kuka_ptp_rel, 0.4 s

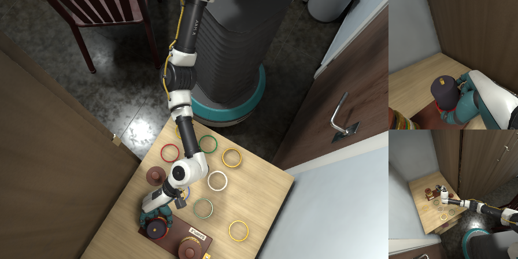R joints 28 39 56 -18 -62 132, 497 -719 59, 60 -38 -70, -53 -85 1, 41, tips 17 8 125, 15 85 126, 6 44 66, -10 42 59, -22 40 53. Torso joints 327. Base. Camera 516 -596 1080, -19 15 -97, 59 81 1

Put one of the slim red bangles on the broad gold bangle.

PTP_REL {A1 0.12, A2 -0.65, A3 -1.94, A4 -1.09, A5 1.64, A6 1.07}
GRIP(26.2)
